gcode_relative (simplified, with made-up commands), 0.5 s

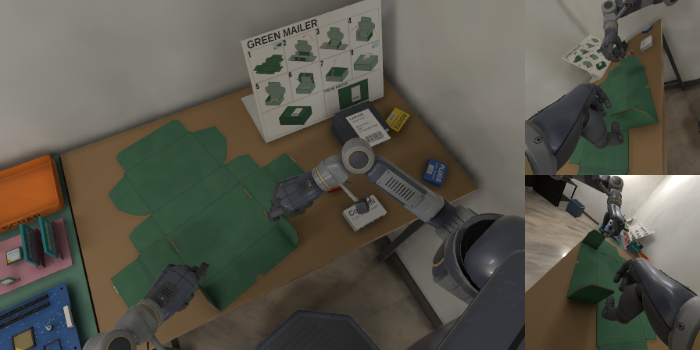R 400 -123 76, 9 31 -95, 27 91 32, 18, tips 17 24 106, 17 70 108, 6 44 75, -10 40 66, -21 39 60. L 401 132 75, 10 -30 -95, -28 90 -32, 18, tips 17 -23 107, 17 -70 108, 6 -43 75, -10 -40 66, -22 -40 59. Base. Camera 186 113 883, 37 -30 -88, -63 -77 -1

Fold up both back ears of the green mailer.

T1 G91 G1 X126.1 Y-17.8 Z0.1 A-7.8 B2.4 C-1.5 S17.8
T2 G91 G1 X125.4 Y17.8 Z0.2 A7.7 B2.6 C1.5 S18.1
